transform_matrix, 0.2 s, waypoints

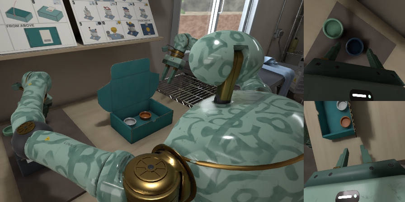R 574 -271 157, 0 48 -88, 100 0 0, 36. L 758 315 52, 40 14 -91, 34 -94 0, 79. Base. Camera -55 407 521, 65 -60 -47, -66 -75 5
right matrix: -0.005 1.000 0.001 0.574 0.879 0.003 0.477 -0.271 0.477 0.004 -0.879 0.157; gripper: 0.036
left matrix: 0.852 0.344 0.396 0.758 0.313 -0.939 0.141 0.315 0.420 0.004 -0.908 0.052; gripper: 0.079
base: 0.000 0.000 0.000

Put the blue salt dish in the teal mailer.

right matrix: -0.005 1.000 0.001 0.574 0.878 0.004 0.478 -0.272 0.478 0.003 -0.878 0.156
left matrix: 0.848 0.344 0.402 0.766 0.313 -0.939 0.143 0.317 0.427 0.004 -0.904 0.037; gripper: 0.072
